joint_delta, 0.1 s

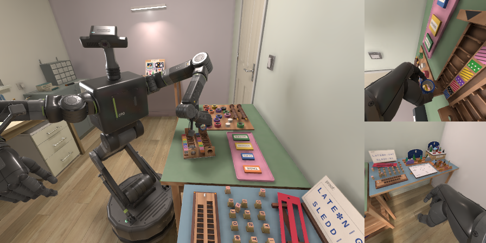R joints 65 115 -50 121 112 -47 34, 379 -414 224, 12 45 -88, 97 -26 0, 21, tips 15 21 125, 15 71 125, 6 43 75, -10 40 66, -21 39 60. L joints 121 28 -131 117 84 -107 111, 386 278 79, -46 48 -75, -72 -69 0, 24, tips 15 -20 124, 15 -72 125, 6 -45 63, -10 -42 56, -22 -41 51. Torso joints 204. Base. Camera 847 -412 547, -59 66 -46, 76 64 -6

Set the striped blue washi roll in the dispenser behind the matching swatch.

R500500500500500500500499t500500500i500500500m500500500r500500500l500500500 L476493494491485509512485t501483497i503516497m500500500r500500500l500500500 B500500500
